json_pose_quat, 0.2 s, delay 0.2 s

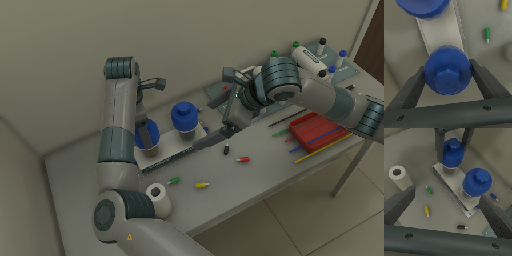R 622 180 246, 41 49 -77, 77 -64 -1, 128. L 752 335 136, 0 0 -100, -100 7 0, 84. Base. Camera 167 351 893, 57 -17 -80, -39 -92 -9
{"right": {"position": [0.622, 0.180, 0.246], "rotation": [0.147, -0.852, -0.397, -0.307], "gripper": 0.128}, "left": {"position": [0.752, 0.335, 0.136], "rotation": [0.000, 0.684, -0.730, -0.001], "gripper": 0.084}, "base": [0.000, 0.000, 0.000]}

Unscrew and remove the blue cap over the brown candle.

{"right": {"position": [0.621, 0.180, 0.247]}, "left": {"position": [0.752, 0.333, 0.141], "rotation": [0.001, 0.936, -0.352, -0.001], "gripper": 0.074}}
